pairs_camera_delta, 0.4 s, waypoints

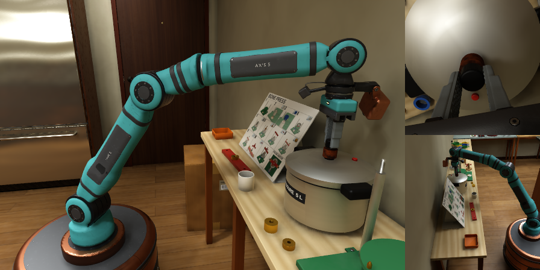R 355 17 717, 1 95 31, 6 -31 95, 29. Camera 464, -1 -95 -31

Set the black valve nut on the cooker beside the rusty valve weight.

position x=+0 y=-2 z=-1 rotation rx=-0.9 ry=-58.4 rz=-18.7 grip=-14
